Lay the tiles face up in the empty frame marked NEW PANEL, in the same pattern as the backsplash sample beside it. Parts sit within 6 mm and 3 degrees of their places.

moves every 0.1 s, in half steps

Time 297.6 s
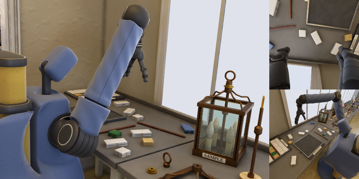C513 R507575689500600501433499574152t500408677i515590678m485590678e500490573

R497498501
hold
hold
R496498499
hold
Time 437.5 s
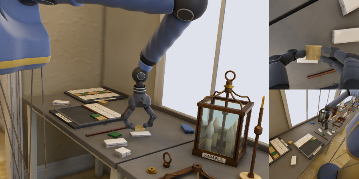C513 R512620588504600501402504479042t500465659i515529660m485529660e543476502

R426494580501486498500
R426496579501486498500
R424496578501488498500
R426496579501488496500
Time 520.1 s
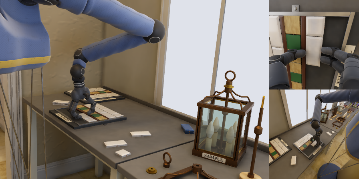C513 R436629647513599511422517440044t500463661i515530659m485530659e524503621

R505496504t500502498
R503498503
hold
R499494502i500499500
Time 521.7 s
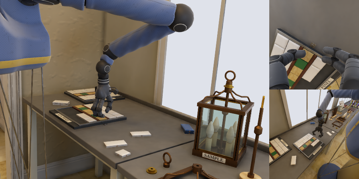C513 R469620629504599510460510409047t500464658i515534660m485534660e547486572

R586498450495468502500e522468362
R587498448497468501500e513464368
R586496450497468501500
R587496448496468500500
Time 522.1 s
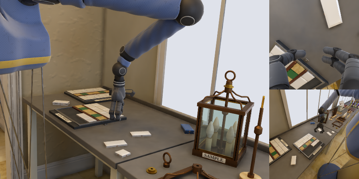C513 R489620618500600507484507402047t500464658i515534660m485534660e550479544

R587498448494468500500
R586500450494468498500
R583504453496468499500
R575512456496468499500e488498431
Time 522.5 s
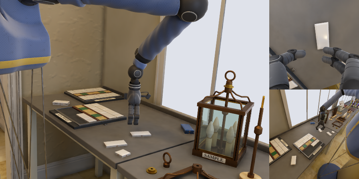C513 R508621606499600503508504400047t500464658i515534660m485534660e549476524

R564520463494468498500e492508450
R547522473496474499500e492510476
R528520483496482499500
R514514492499490497500
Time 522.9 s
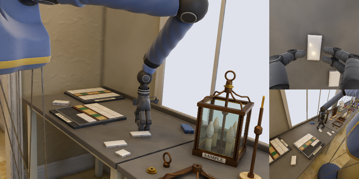C513 R517626601499600500525500403047t500464658i515534660m485534660e547477517

R503504497501496498500
hold
R496496499
hold
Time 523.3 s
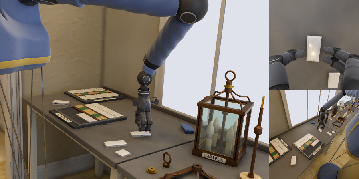C513 R518627601500600501526501403047t500464658i515534660m485534660e547477517

R497498501
hold
hold
hold
R496500500t500497505i500503504m500503505
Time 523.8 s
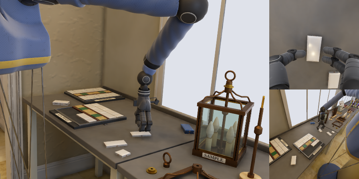C513 R518627601500600501526501403047t500464658i515534660m485534660e547477517

R497504501498502499500
R497510501
R497514503500502500500m500501501
R497516501
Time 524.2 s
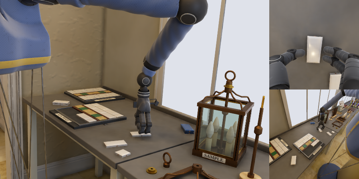C513 R518630601500600500525500403054t500461664i515537664m485537664e547478519

R496514499
R496510499
R498506499
hold
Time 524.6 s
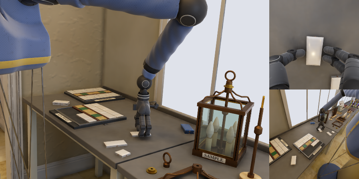C513 R518633601500600500525500403054t500461663i515537664m485537664e548480520

hold
hold
R498502499t500505495i500495496m500495496
R498506499
hold
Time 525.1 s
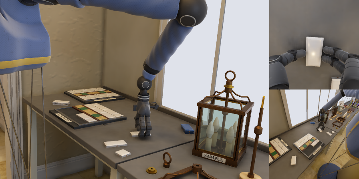C513 R518634601500600500525500403046t500465660i515534661m485534661e548480521

R496498499i500497499m500497499
Rt500496503i500494499m500494499
hold
Rt500498502i500500499m500499499
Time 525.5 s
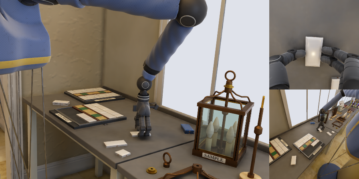C513 R518634601500600500525500403044t500463661i515530660m485529660e548480521

Rt500504498i500500499m500500499
Rt500505497i500499499
R498496499t500504497m500498500
hold
R498496499m500497499
Ri500497499
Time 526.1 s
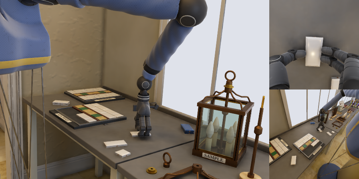C513 R518633601500600500525500403042t500465659i515530659m485529660e548480521

R497494501t500503499m500497499
Rm500496499
R498492499t500504499i500496499
R496490499t500505498
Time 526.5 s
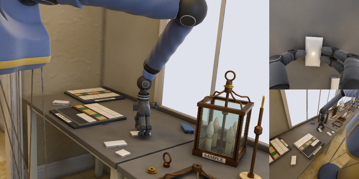C513 R518633601500600500525500403042t500465659i515529659m485529660e547480520

R496484499i500496499m500495498
R493472502500504500500t500506498i500495499
R487462506500510500500i500495498m500494497
R474456516502518501500t500507498
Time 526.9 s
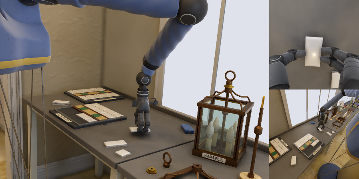C513 R516627602500600501520501402042t500465659i515529660m485529660e547478519

R463456524503524499500
R443464536503526499500e507498533
R429474545502526501500e510500556
R419482554504526501500e508508572
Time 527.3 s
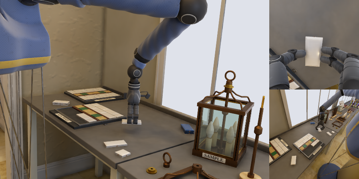C513 R503620611500600503500503400042t500465660i515529659m485529659e549478526

R413488558504524500500
R411492557503524499500
R411496557503526499500
R409498557504526501500e495526601
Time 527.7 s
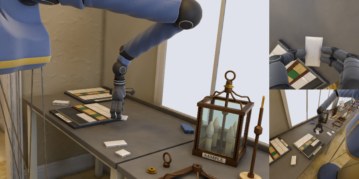C513 R484620624501600506481506402042t500465660i515529659m485529659e550483547

R409496557504526500500e493522607
R411496557503526499500e485526615
R411498557503526499500e477528618
R411498557503526499500e470528619
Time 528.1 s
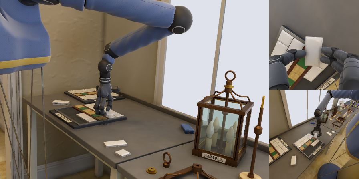C513 R465620637503600508462508408042t500465660i515529659m485529659e546488574

R409496557504526500500e462526618
R411496557505526498500
R411496557503526497500
R411498557503526497500
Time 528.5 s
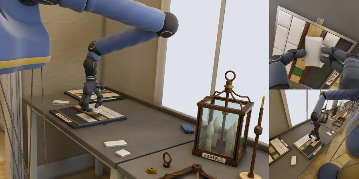C513 R446620650506599509444511418042t500465660i515529659m485529659e536494602

R411498557503526497500e434522618
R412502556503526497500e428520613
R414506554503526497500e424518606
R425512548503526497500e426494602
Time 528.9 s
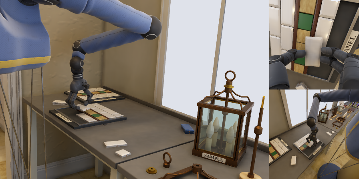C513 R428621662510599510429514431042t500465660i515529659m485529659e520499629

R440516539503524497500e429466599
R460516525503518499500e445468569
R477512515501512498500e468486537
R490506503e489496513
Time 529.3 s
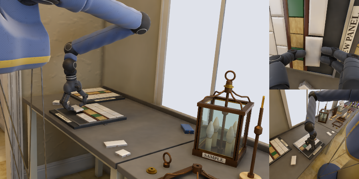C513 R420625667513599510422516440042t500465660i515529659m485529659e507494645

R496500500e500500500
Re506498496
hold
R496498500500500500500
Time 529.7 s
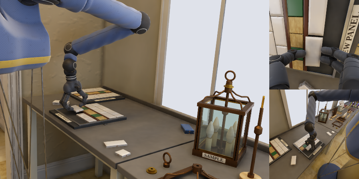C513 R420625667512599510422516440042t500465660i515529659m485529659e506494646

hold
Ri500494498
hold
hold
R497500497
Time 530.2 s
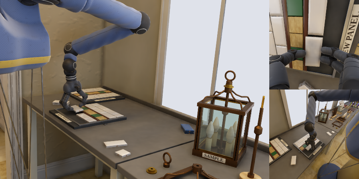C513 R420625667512599510422516440042t500465660i515529659m485529659e506494646

R495502496501500498500
R495506496
R495510496503500499500
R497512497
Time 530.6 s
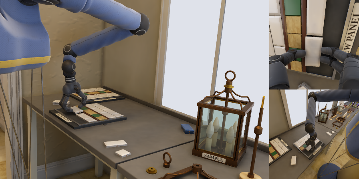C513 R420627667513599511422517440042t500465660i515529659m485529659e505495647

R497512497
R498508499
R498504499
R499500497
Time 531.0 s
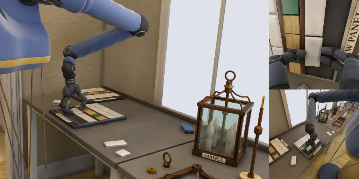C513 R420629667513599511422517440042t500464660i515528659m485528659e505497646

R500500496
hold
R499498497
hold
hold
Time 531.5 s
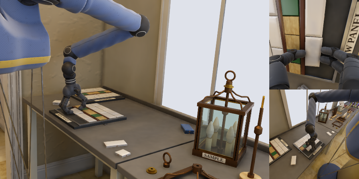C513 R420629666513599511422517440042t500464660i515528659m485528659e505497646

Rt500505498i500496498m500496498
Rt500502500i500499500m500499500
Rt500499501i500501500m500501500
R501498503t500498502i500502500m500502500
R506498507
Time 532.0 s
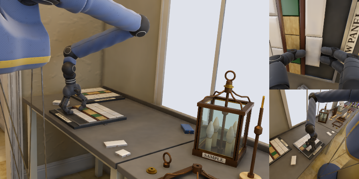C513 R421629666513599511422517440043t500463661i515529659m485529659e506497645

R506498507t500501498i500504500m500504500
R505498504
R501498503
R499496502t500501499m500501500
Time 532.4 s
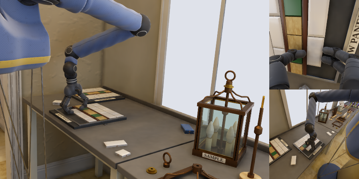C513 R422629667513599511422517440046t500464659i515533659m485533659e507497645

R498490499
R497484497
R498478493i500499500
R503474488i500500501m500500501
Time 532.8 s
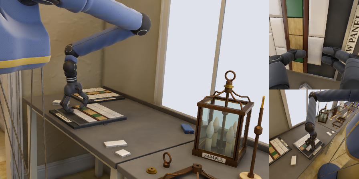C513 R422626667513599511422517440046t500465659i515533659m485533659e507495645

R512474475497500501500e521476485
R520474459497498501500i500501501
R533478442497498501500
R542484426497498503500
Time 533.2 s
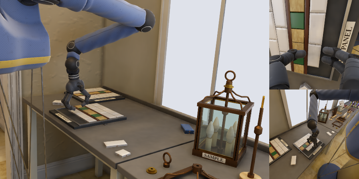C513 R427621658512599510422516439046t500465659i515534660m485534660e514490639

R549490414497498503500
R552492406497498503500e571492407
R552496405497498503500
R552498406497498501500
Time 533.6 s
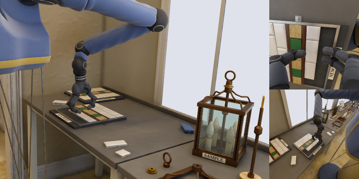C513 R439620639509599508423513438046t500465659i515534660m485534660e528489620

R552500406497496501500
R552498406497496503500e567492363
R552498406497498503500e562488352
R550498410e556490346
